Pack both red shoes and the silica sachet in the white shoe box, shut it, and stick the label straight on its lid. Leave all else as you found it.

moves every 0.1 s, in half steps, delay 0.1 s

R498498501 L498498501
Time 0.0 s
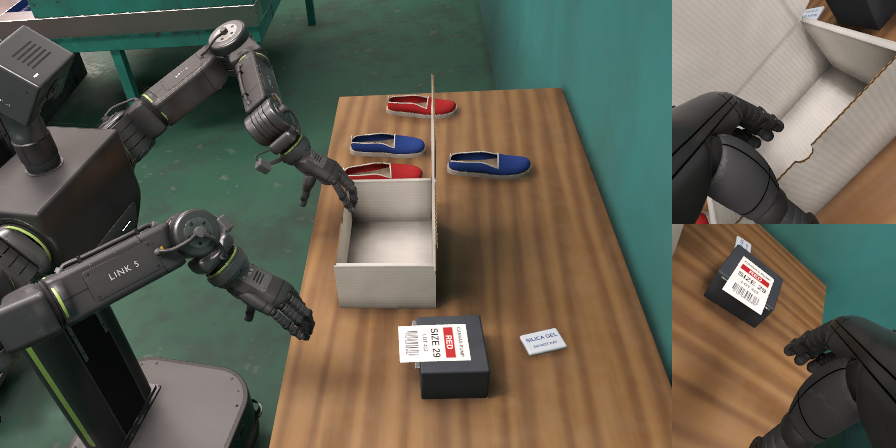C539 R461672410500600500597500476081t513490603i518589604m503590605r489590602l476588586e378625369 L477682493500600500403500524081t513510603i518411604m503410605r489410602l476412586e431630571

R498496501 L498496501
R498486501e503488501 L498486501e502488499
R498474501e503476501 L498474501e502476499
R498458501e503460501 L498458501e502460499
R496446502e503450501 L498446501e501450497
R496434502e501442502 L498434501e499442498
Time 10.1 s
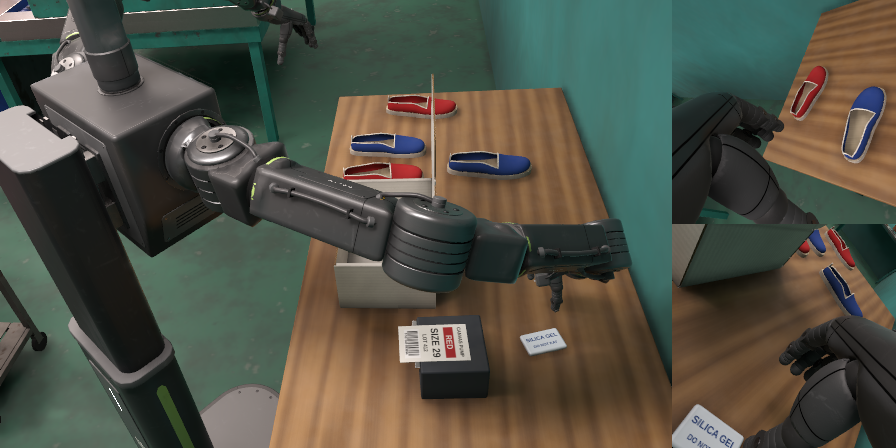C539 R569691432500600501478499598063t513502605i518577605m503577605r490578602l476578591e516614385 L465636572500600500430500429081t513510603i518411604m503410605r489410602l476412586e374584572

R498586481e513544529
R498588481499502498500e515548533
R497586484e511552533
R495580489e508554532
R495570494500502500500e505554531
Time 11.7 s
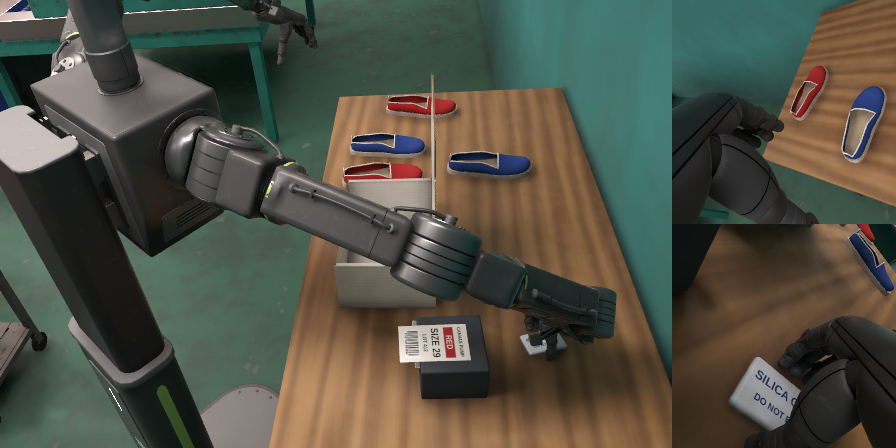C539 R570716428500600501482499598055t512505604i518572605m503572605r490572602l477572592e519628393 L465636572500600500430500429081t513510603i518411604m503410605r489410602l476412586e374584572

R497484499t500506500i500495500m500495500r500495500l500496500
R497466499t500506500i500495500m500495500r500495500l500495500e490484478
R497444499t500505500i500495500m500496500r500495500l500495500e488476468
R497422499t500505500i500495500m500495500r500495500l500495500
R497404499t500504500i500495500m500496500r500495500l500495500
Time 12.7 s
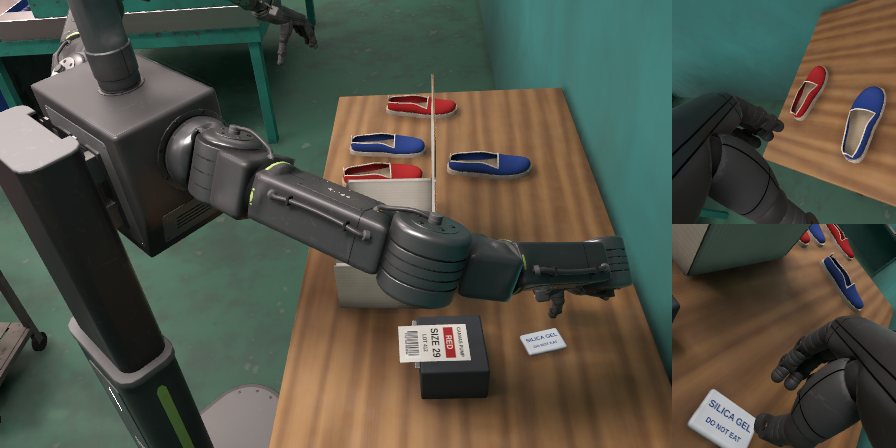C539 R569689428500600500482500598026t513519604i518556605m504559605r490556602l476555592e513616380 L465636572500600500430500429081t513510603i518411604m503410605r489410602l476412586e374584572

R498474501t500504500i500495500m500496500r500495500l501494500
Rt500504500i500495500m500496500r500495500l501494500
Rt500504500i500495500m500496500r500495500l500494500
Rt500504500i500495500m500496500r500495500l500495500
Rt500504500i500495500m500496500r500495500l500496500
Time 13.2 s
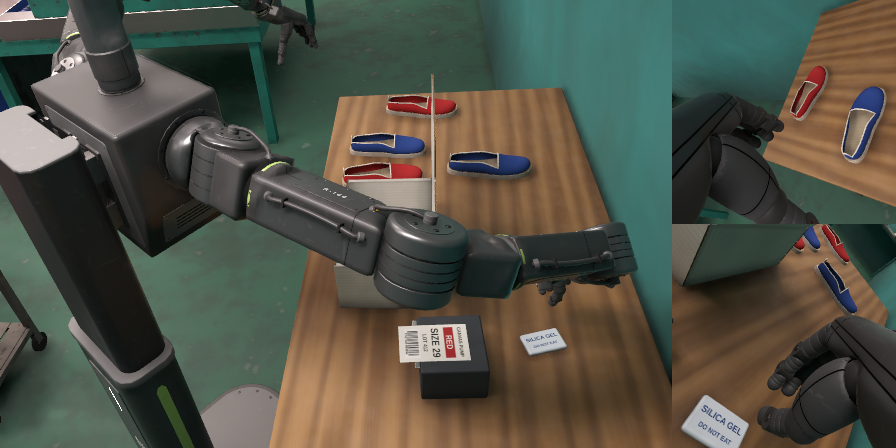C539 R570686428500600501482499598013t513525604i518548605m504552605r490548602l477546592e513615379 L465636572500600500430500429081t513510603i518411604m503410605r489410602l476412586e374584572

Rt500504500i500494500m500496500r500494500
R497498499t500504500i500495500m500496500
Rt500505500m500496500
Rt500505500m500496500
Rt500499500i500505500m500503500r500507500l500506500
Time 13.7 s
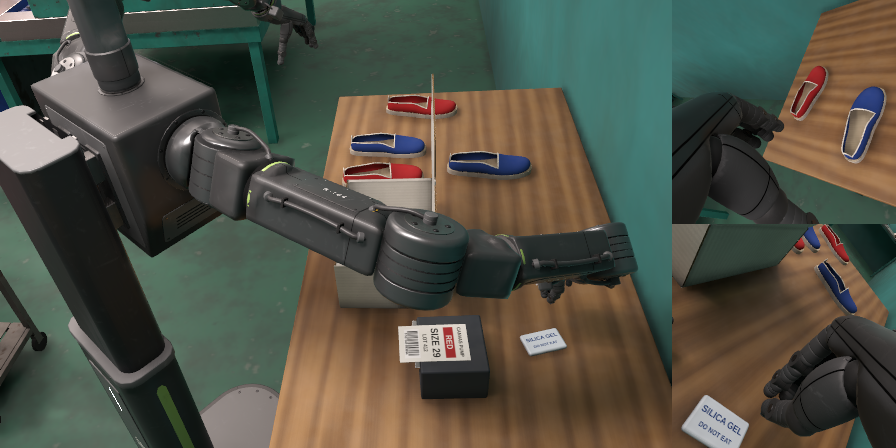C539 R570686428500600501482499598001t513531604i518542606m504546605r490542602l477544592e513615379 L465636572500600500430500429081t513510603i518411604m503410605r489410602l476412586e374584572

R496502500t500492500i500513500m500510500r500511500l500514500
R496506500t500486500i500518500m500513500r500514500l500516500
R498514501t500483500i500520499m500514500r500515500l500517500
R498522501t500482500i500520499m500516500r500516500l499518500
R498528501t500483500i500518499m500517500r500519500l500517498
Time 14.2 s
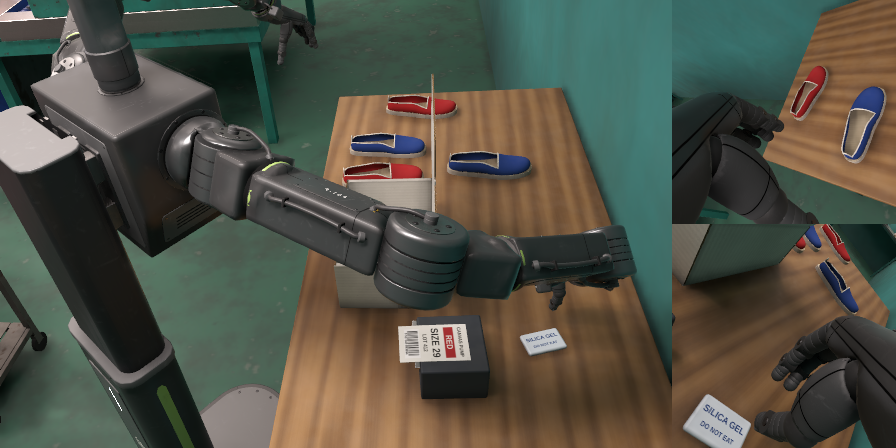C539 R569687428500600501482499598033t513516605i518562606m504561605r490560602l476564592e513616380 L465636572500600500430500429081t513510603i518411604m503410605r489410602l476412586e374584572

R497532499m500513500r500515500
R497532499i500506500
R496532500l500503499
R498532501t500499500
R496532502499498498500
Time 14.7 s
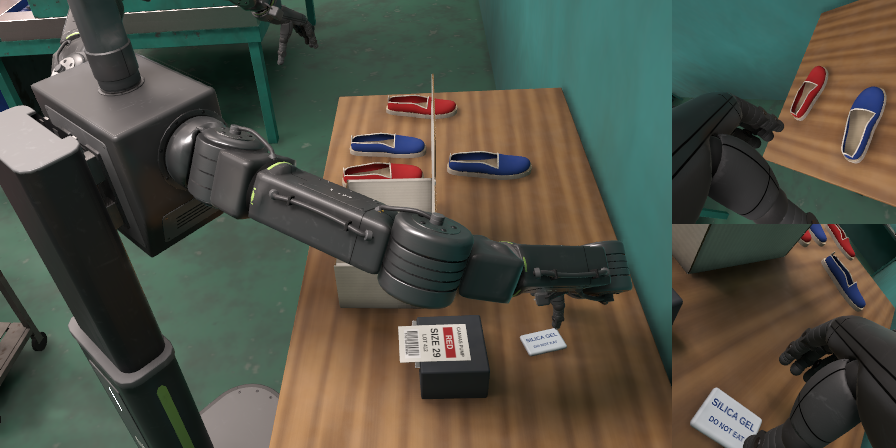C539 R569695427500600501482499598063t513502605i518577605m504577605r489577603l477577591e514618382 L465636572500600500430500429081t513510603i518411604m503410605r489410602l476412586e374584572

R498532501
R497532499
R496532500
R496532500
R497532499
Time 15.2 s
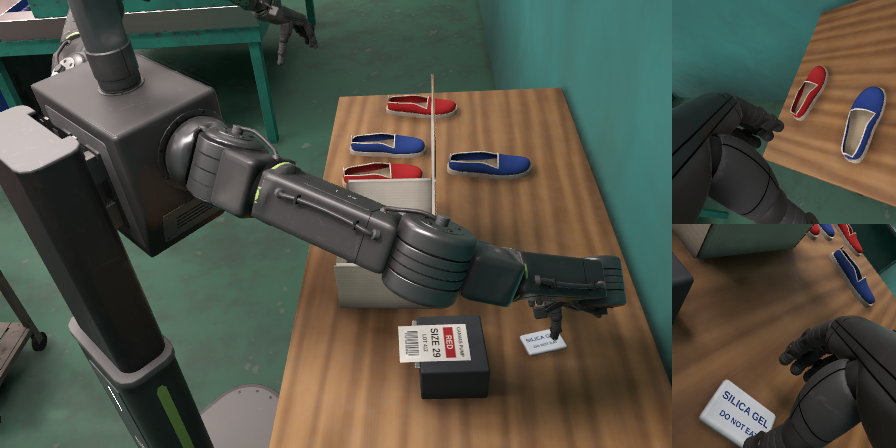C539 R569702428500600500481500598063t513502605i518577605m504577605r489577603l477578590e516621385 L465636572500600500430500429081t513510603i518411604m503410605r489410602l476412586e374584572

R498534501
R498534501500498500500
R497534499
R496532502
R497532499
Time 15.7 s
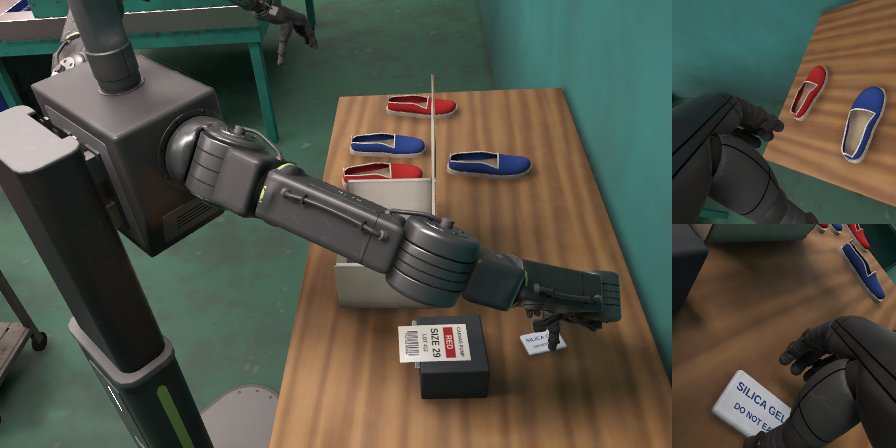C539 R569709428500600500480500598063t513502605i518577605m504577605r489577603l477578590e517626389 L465636572500600500430500429081t513510603i518411604m503410605r489410602l476412586e374584572

R498530501
R497530499
R498524501
R497516499
R498508501
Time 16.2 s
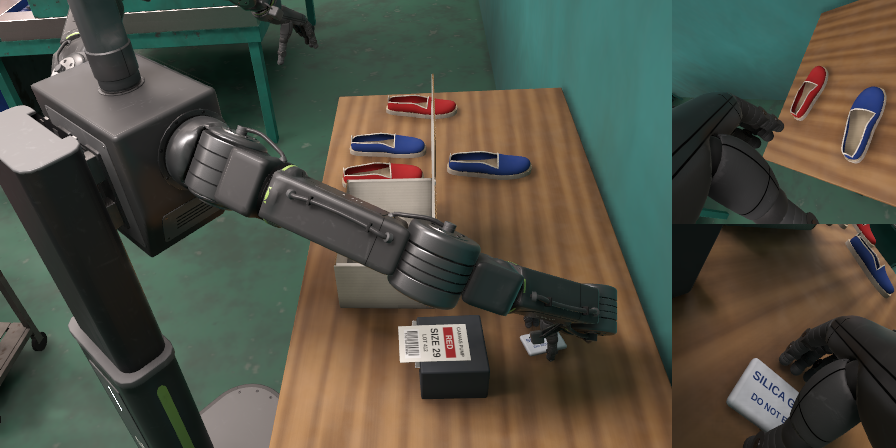C539 R570715428500600501480499598063t513502605i518577605m504577605r489577603l477578590e518630392 L465636572500600500430500429081t513510603i518411604m503410605r489410602l476412586e374584572

hold
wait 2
Rt500502500i500498500m500497500r500498500l500497501
Rt500505500i500495500m500495500r500496500l500495501
hold
Rt500505500i500495500m500495500r500496500l500494500
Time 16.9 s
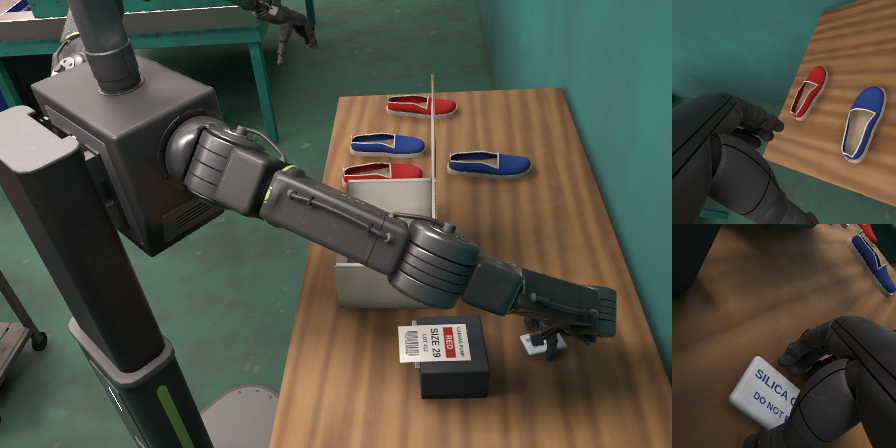C539 R570716428500600500480500598056t513504605i518573605m504573605r490574603l477574592e518630392 L465636572500600500430500429081t513510603i518411604m503410605r489410602l476412586e374584572

Rt500505500i500495500m500495500r500496500l500494500
Ri500495500m500495500r500495500l500495500
Rt500505500i500495500m500495500r500495500l500495500
Ri500495500m500495500r500495500l500494500
Rt500505500i500495500m500495500r500495500l500495500
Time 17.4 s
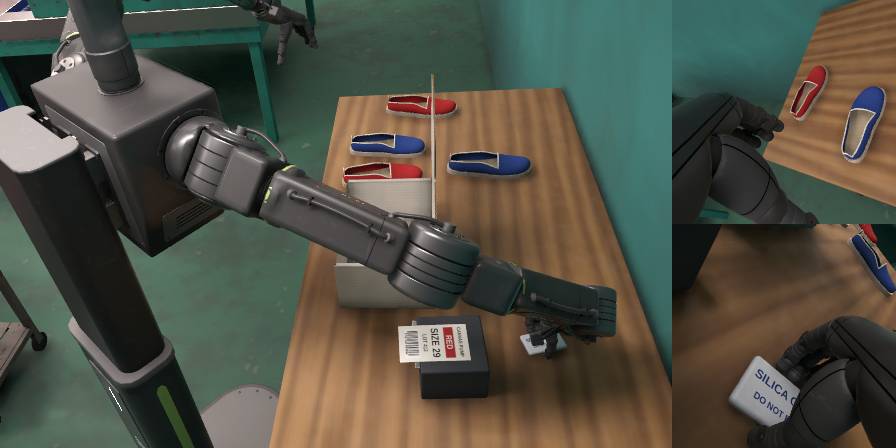C539 R570716428500600500480500598045t513509605i518567605m504566605r490567603l477565592e518630392 L465636572500600500430500429081t513510603i518411604m503410605r489410602l476412586e374584572

Rt500505500i500495500m500495500r500495500l500495500
Rt500499500i500495500m500501500r500494500l500495500
Ri500495500r500494500l500495500
Rt500503500i500499500m500499500r500499499l501500500
Rt500510499i500496499m500497499r500497499
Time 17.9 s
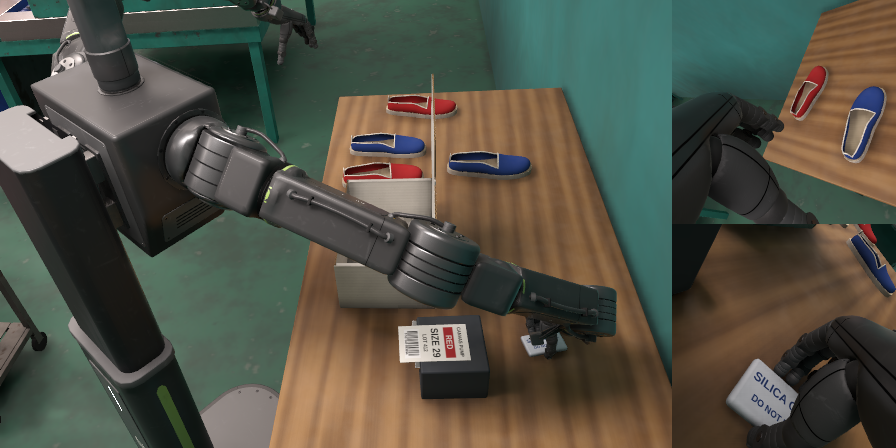C539 R570716428500600501480499598044t513508605i518563606m504565605r489561603l477558592e518630392 L465636572500600500430500429081t513510603i518411604m503410605r489410602l476412586e374584572

Rt500516498i500494499m500495499l500502500
R497500499t500517498i500492499m500496499r500497499
R496498500t500517498i500491499m500495500
R497490499i500490498m500494499l500499500
R497480499
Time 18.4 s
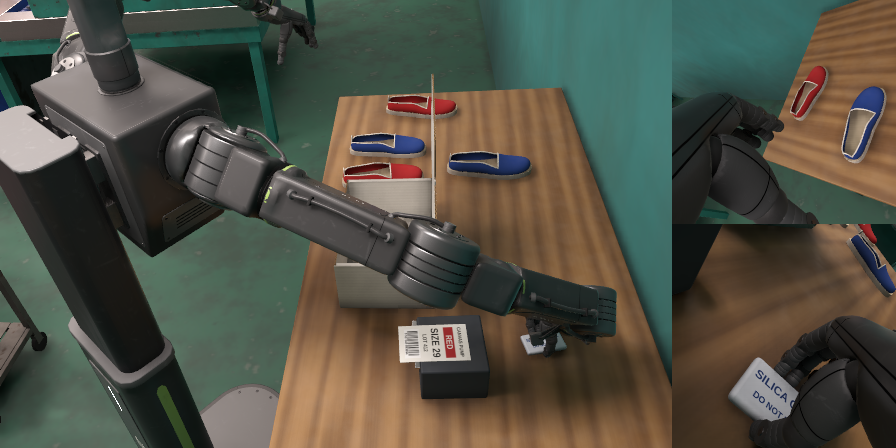C539 R569716428500600500480500598037t514512605i518562605m504562605r489561602l477560592e518630392 L465636572500600500430500429081t513510603i518411604m503410605r489410602l476412586e374584572

R498456501
R496434502
R496412500
R496398500
R497392499
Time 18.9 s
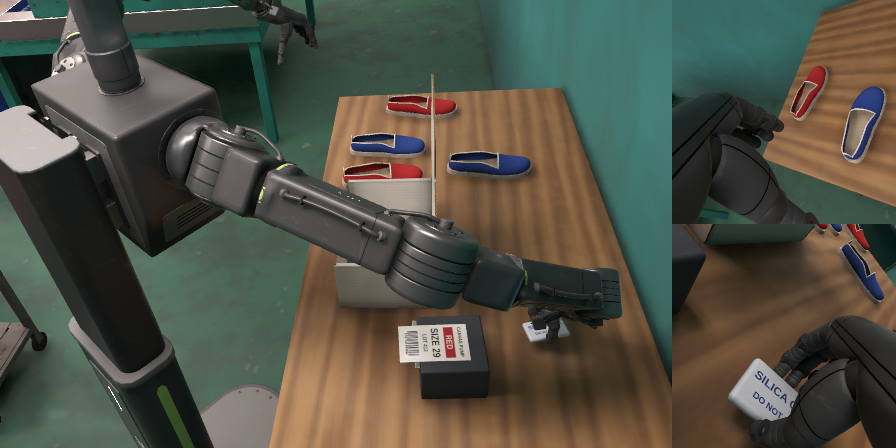C539 R569703428500600500480500598037t513512605i518562605m504561605r489561602l477559592e516622385 L465636572500600500430500429081t513510603i518411604m503410605r489410602l476412586e374584572

R497396499
R497414499
R497438499
R497464499
hold
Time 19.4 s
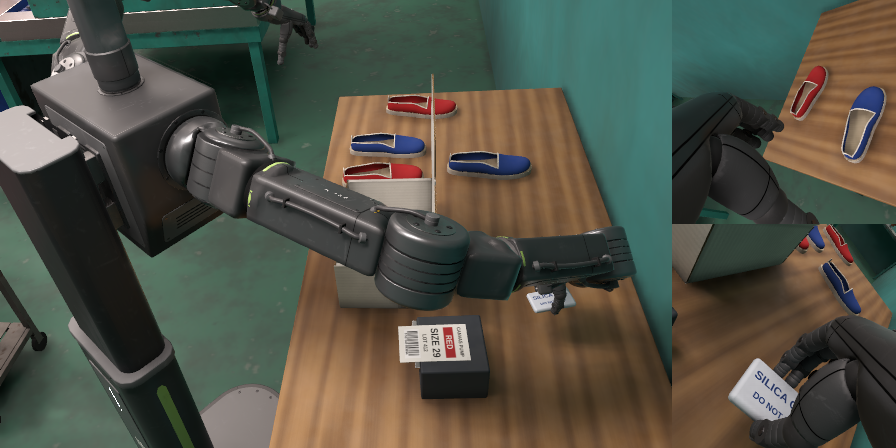C539 R569687428500600500480500598037t513512605i518562605m504561605r489561602l477559592e513616380 L465636572500600500430500429081t513510603i518411604m503410605r489410602l476412586e374584572

hold
hold
hold
L505510496500498500500t500495501i500505501m500506500r500506500l500504502
L514524491500496500500t500489501i500511501m500511500r500511500l500508504
L532552483500490500500t500489501i500513501m500512500r500512500l500508504
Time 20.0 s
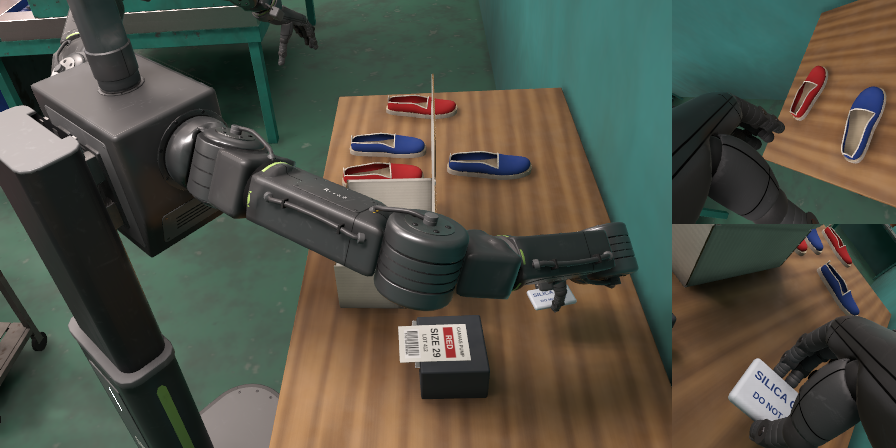C539 R569686428500600500480500598037t513512605i518562605m504561605r489561602l477559592e513616380 L466637571500600500430500428076t513505604i518417605m503416605r490416602l476416588e375584572

R498498501 L546574476500486500500t500488500i500511500m500512500r500512500l500506503
L559594471500482500500t500489500i500511500m500512500r500512500l501508502
L566604467502480499500t500488500i500511500m500512500r500512500l501510502e612536495
L569608464501480497500t500488500i500511500m500512500r500512500l500511501e618544488
L571610463501480497500t500499500i500501500m500501500r500506500l500508500e617552481
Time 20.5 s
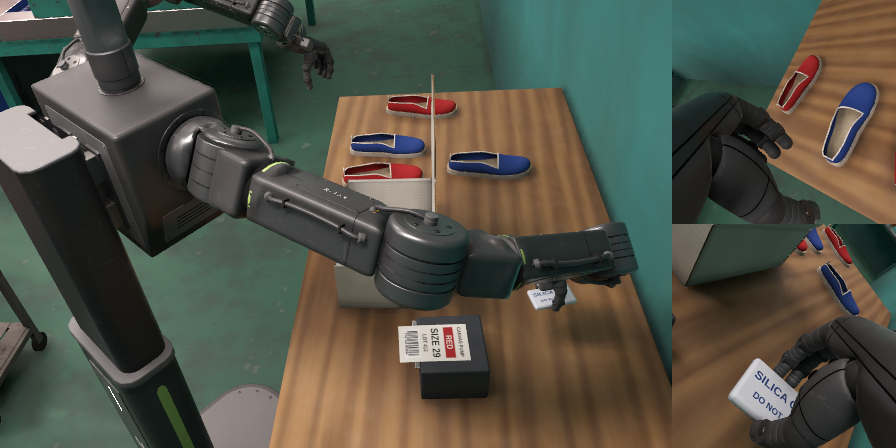C539 R570686428500600500480500598037t513512605i518562605m504561605r489561602l477559592e513616380 L477653567499600500439499421043t513489605i518434606m503433605r490433602l477429592e390588572

L569610464499480498500t500490498i500506499m500503499r500505500l500508500e615558473
L569610464499480498500t499500500i500504500m500503500r500502500l500501500
L569610464501480497500t500496500i500504500m500505500l500503500
L569610464501478497500t501491499i500505499m500502500
L569606464501480497500t502475492i500513496m500506498e598584444
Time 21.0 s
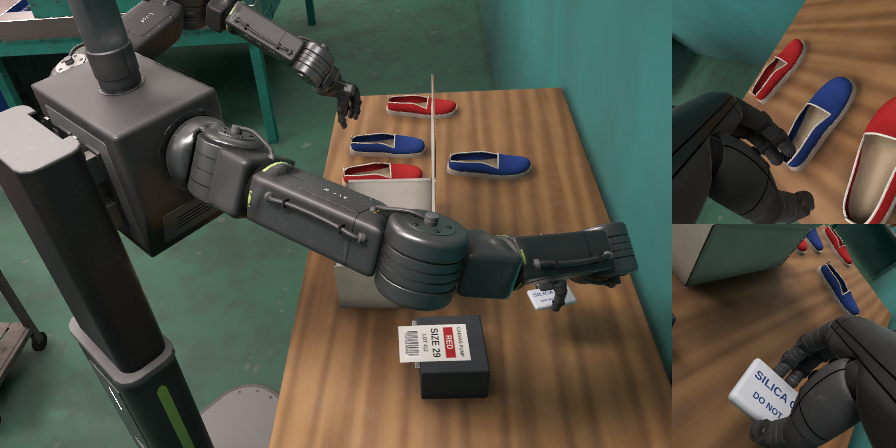C539 R570686428500600500480500598037t513512605i518562605m504561605r489561602l477559592e513616380 L493678559499600500452499412027t513480604i518441605m503440605r490440602l477438592e417603565

L564600466501480497500t500498500i500501500m500501500e590576437
L549578473502486499500t499508502i500495501m500499501e569562444
L535556481502490499500i500492502
L517530490t500507501
L506514495499496498500
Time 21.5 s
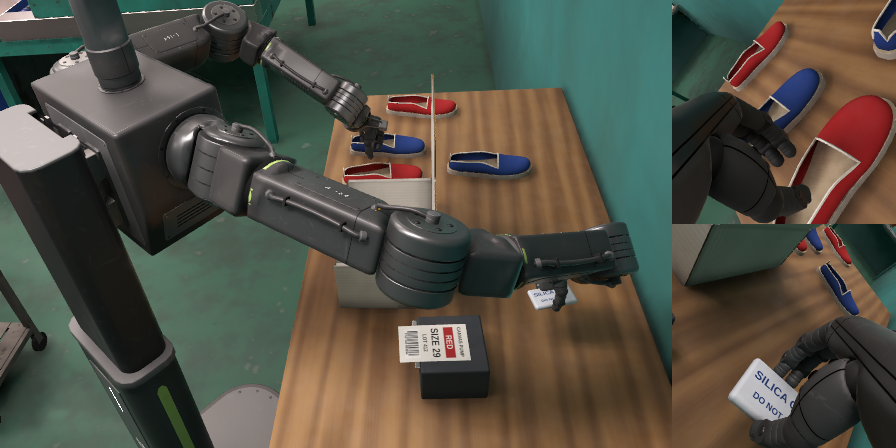C539 R570686428500600501480500598037t513512605i518562605m504561605r489561602l477559592e513615380 L503694553499600500461500408027t512480604i518441605m503440605r490440602l477438592e430615555

hold
hold
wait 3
L496498502
Rt499515497r501498500 L495496503
hold
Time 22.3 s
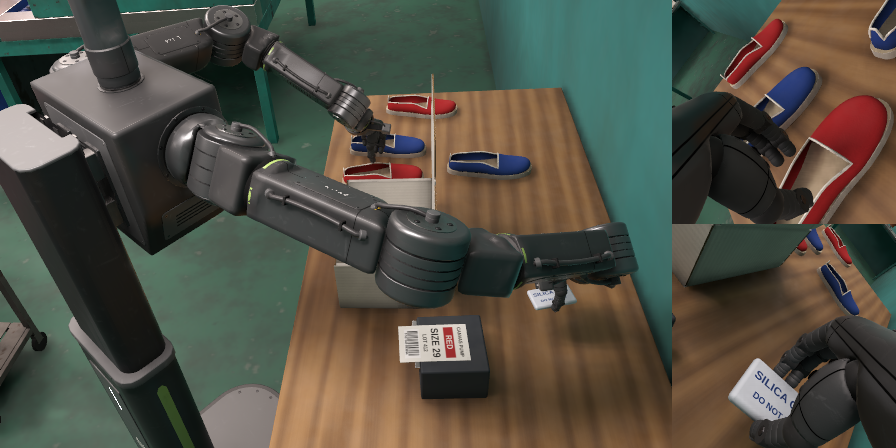C539 R570686428500600500480500598036t513512605i518562605m504561605r489561602l477559592e513615380 L504694553500600500462500408028t513481604i518440605m503440606r490440602l477438592e430616555

hold
hold
L496506500
L495516498
L495534498
L495548498
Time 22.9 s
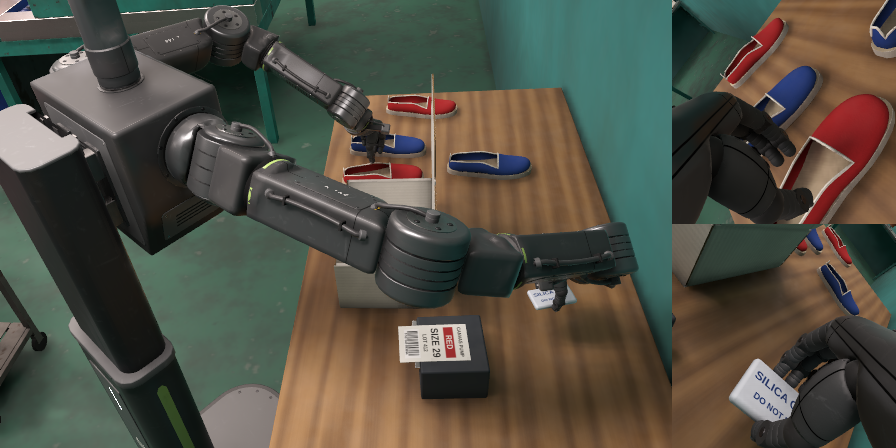C539 R570686428500600500480500598036t512512604i518561605m504561605r490561602l477559592e513615380 L503696553500600500462500408028t513481604i518440605m503440606r490440602l477438592e430617555

L495560498
L493564499
L495562498
L496556500
Rt501515498i499492499 L497538499
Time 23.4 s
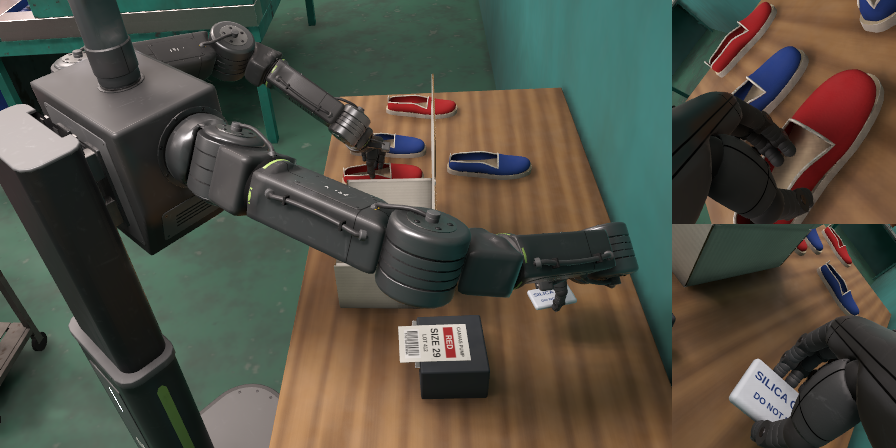C539 R570686428500600500480500598036t512512604i518561605m504561605r490561602l477559592e513615380 L503707553500600500462500408028t513481604i518440605m503440606r490440602l477438592e431624552

hold
hold
hold
hold
Lt500497500i500503500m500503500r500503500l500502500
Lt500495500i500505500m500506500r500505500l500505500
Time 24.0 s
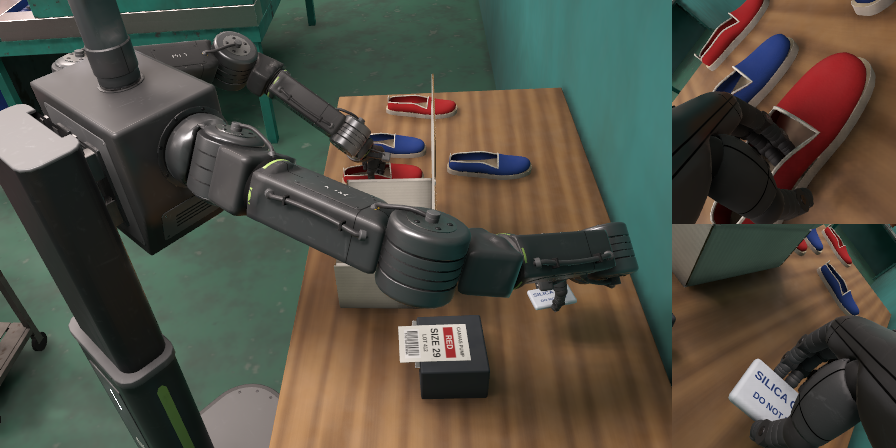C539 R570686428500600500480500598036t513513604i517562605m504561605r490561602l477559592e513615380 L503712553500600500462500408027t513481604i518441605m503441606r490440602l477439592e431628551

Li500505500r500505500
Lt500496500i500505500m500506500r500505500l500505500
Lt500497500i500505500m500506500r500505500l500505500
Lt500497500i500505500m500506500r500505500l500505500
Lt500497500i500505500m500506500r500505500l500505500
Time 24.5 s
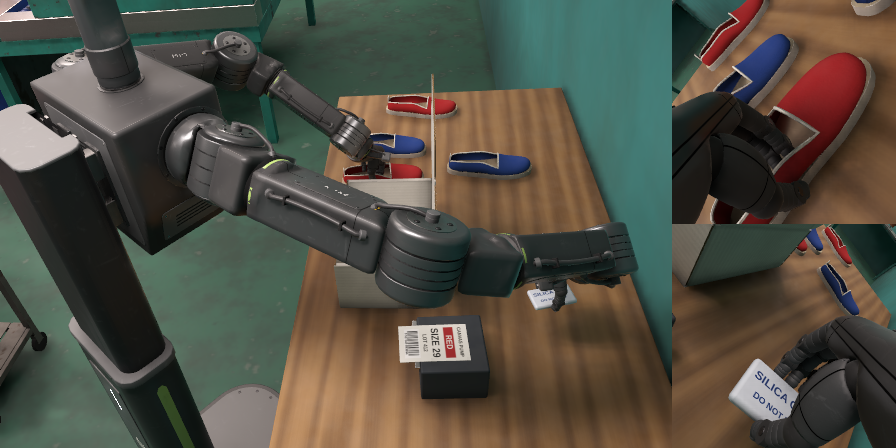C539 R570686428500600500480500598036t513513604i517562605m504561605r490561602l477559592e513615380 L503712553500600500462500408012t513475604i518449605m503450606r490448602l477447592e431628551

Lt500496500i500505500m500506500r500505500l500505500
Lt500496500i500506499m500506499r500505500l500505500
Lt500496500i500500499r500506500l500506500
Lt500492498i500505498r500507500l500507500
Lt502477490i499513495m500505497
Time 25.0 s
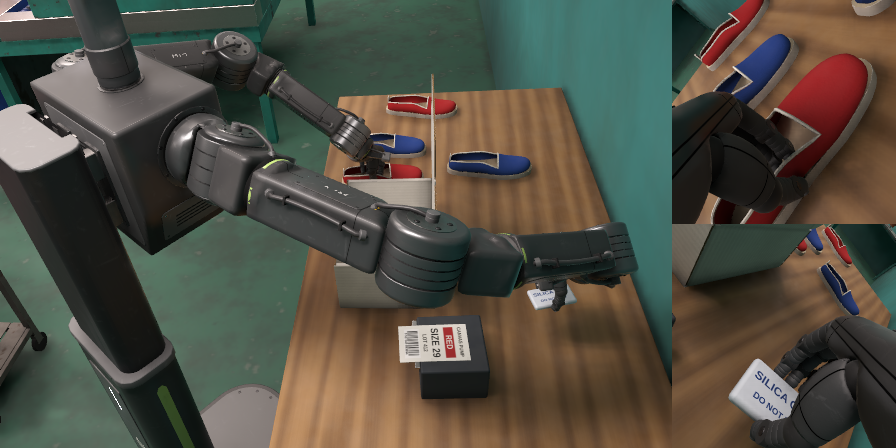C539 R570686428500600500480500598036t513513604i517562605m504561605r490561602l477559592e513615380 L503712553500600500462500408004t513471605i518452605m503457605r489457603l476456592e431628551

Lt504466480i498520490m501509494
Lt505465479i498522489m501510494
L498496501i498524488m501512493r500502499l500501500
L497488499m500513493r501507497
L496474500
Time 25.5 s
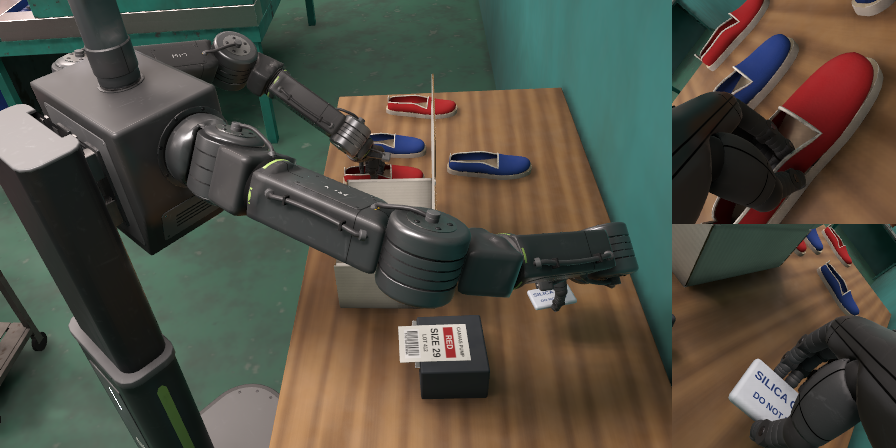C539 R570686428500600500480500598036t513513604i517562605m504561605r490561602l477559592e513615380 L503711553500600500462500408000t514468603i517454605m503457605r489460602l476459592e431628551

L496450500t504467480
L493426499500502500500r501503499
L482408490500512500500
L469400481500522500500e470424540
L449400466500536500500
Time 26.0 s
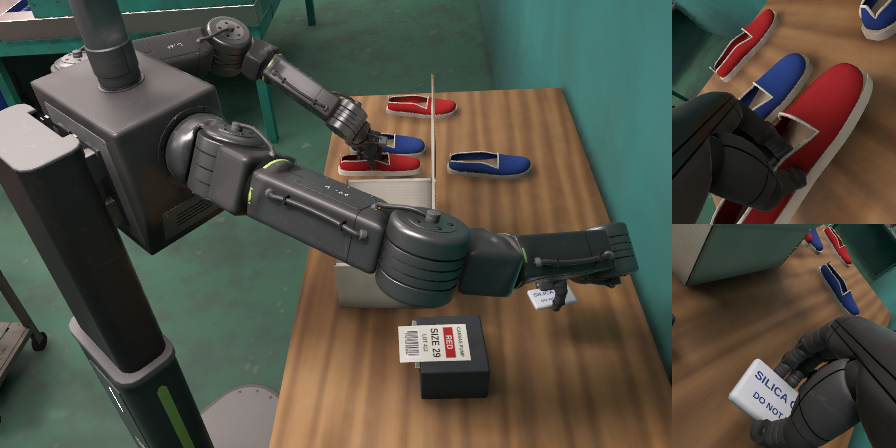C539 R570686428500600500480500598036t513513604i517562605m504561605r490561602l477559592e513615380 L501697552500600500457500410000t515467603i517453606m503458605r489463602l476459592e428618557

L434402453500548500500t502468480i499525486r501501499
L430406438500556500500
L434410423500560500500e445430534
L445416409500562500500r501503498e462430518
L457422397500564500500
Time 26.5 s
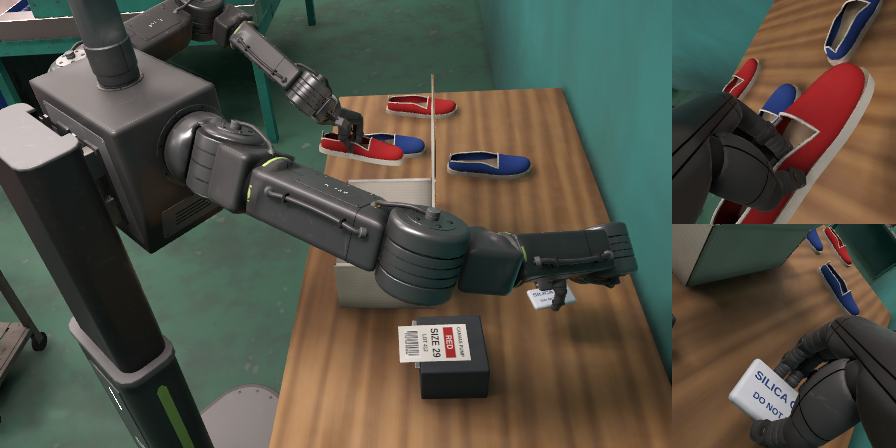C539 R569686428500600500480500598036t513513604i517562605m504561605r490561602l477559592e513614380 L490680541501600500430501428000t515467603i517453606m503458605r490462602l476459592e418605565

L473432389498564501500
Rr499498500 L489446386499564503500
L516468387499562503500t501468481r500502499
L539490394500560500500e553494462
L547504415500548500500e552504465
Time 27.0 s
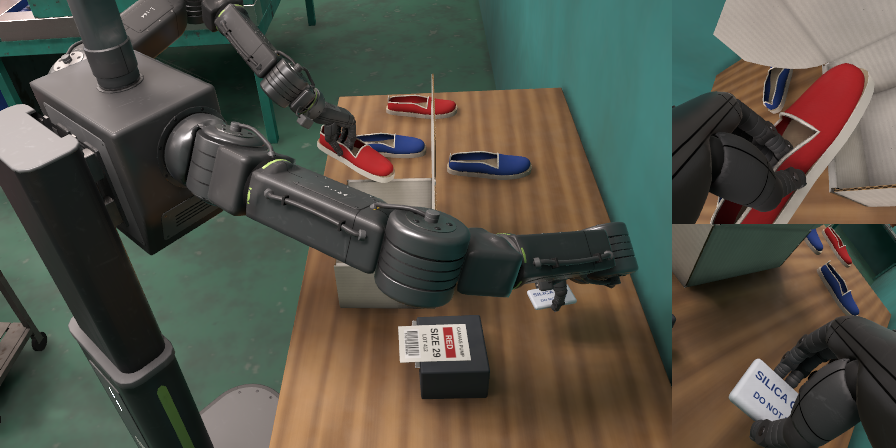C539 R569686428500600500480500598036t513513604i517562605m504561605r489561602l477559592e513615380 L489669517500600501405500469000t515467603i517453606m503458605r490462601l476459592e419595562

L540508438497536499500e543510469
L524506465e525506482
L510502482499510498500e512504492
L500500496499504498500e506504495
hold
